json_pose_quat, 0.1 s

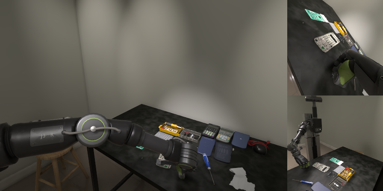R 573 -451 17, 0 -5 -100, 94 35 -2, 0, tips 18 40 97, 22 60 96, 6 50 67, -12 46 60, -26 44 55. Camera 58 -644 567, 74 57 -35, 61 -79 0
{"arm": {"position": [0.573, -0.451, 0.017], "rotation": [0.016, 0.569, 0.822, -0.022], "gripper": 0.000, "thumb": [0.018, 0.040, 0.097], "index": [0.022, 0.060, 0.096], "middle": [0.006, 0.050, 0.067], "ring": [-0.012, 0.046, 0.060], "little": [-0.026, 0.044, 0.055]}}

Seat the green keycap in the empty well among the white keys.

{"arm": {"position": [0.573, -0.448, 0.024], "rotation": [0.012, 0.573, 0.819, -0.023], "thumb": [0.018, 0.041, 0.096], "index": [0.022, 0.059, 0.096], "little": [-0.026, 0.044, 0.056]}}
